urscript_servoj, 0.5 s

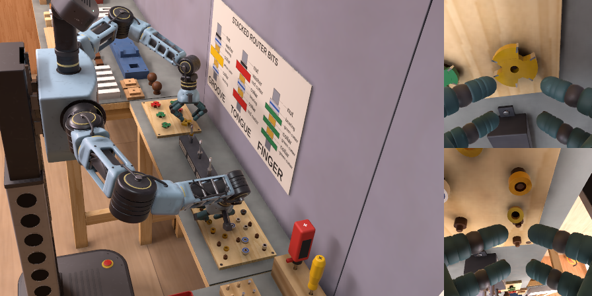R joints 93 80 -109 102 119 -72 -170, 403 -311 43, -12 50 -86, -99 -6 10, 15, tips 19 -15 110, 19 16 110, -19 15 109, -19 -15 109. L joints 107 50 -122 99 -73 64 34, 481 209 42, -2 -17 -98, 99 -13 0, 34, tips 19 26 110, 19 -25 109, -19 -25 109, -19 25 109. Torso joints 652. Base. Camera 7 -1347 1044, 31 76 -57, 94 -32 9
servoj([1.6288, 1.4001, -1.9000, 1.7719, 2.0855, -1.2640, -2.9675]) # right
rq_move(221) # right
set_thumb([0.019, -0.015, 0.110]) # right
set_index([0.019, 0.016, 0.110]) # right
set_middle([-0.019, 0.015, 0.109]) # right
set_ring([-0.019, -0.015, 0.109]) # right
servoj([1.8635, 0.8719, -2.1289, 1.7327, -1.2754, 1.1134, 0.5925]) # left
rq_move(177) # left
set_thumb([0.019, 0.026, 0.110]) # left
set_index([0.019, -0.025, 0.109]) # left
set_middle([-0.019, -0.025, 0.109]) # left
set_ring([-0.019, 0.025, 0.109]) # left
set_torso([0.652])
set_base([0.000, 0.000, 0.0000])

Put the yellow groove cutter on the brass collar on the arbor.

servoj([1.6255, 1.3918, -1.9007, 1.7656, 2.0803, -1.2636, -2.9694]) # right
set_thumb([0.019, -0.015, 0.109]) # right
set_index([0.019, 0.016, 0.109]) # right
set_middle([-0.019, 0.014, 0.109]) # right
set_base([0.000, 0.000, 0.0001])
